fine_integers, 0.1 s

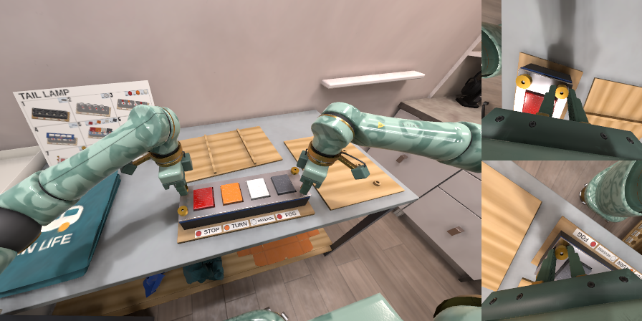R 411 -274 876, 0 0 -100, -72 70 0, 23. L 495 77 879, -1 -1 -100, 100 3 -1, 23. Base. Head -14 46. Camera 191 -20 1268, 68 -17 -72, -25 -97 0
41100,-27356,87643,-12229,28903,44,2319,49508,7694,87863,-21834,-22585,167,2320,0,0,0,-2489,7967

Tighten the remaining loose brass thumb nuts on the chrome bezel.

41086,-27525,87598,-12305,28936,-48,1419,49646,7675,87913,-22032,-22508,127,1439,-3,-12,-5,-2485,7966
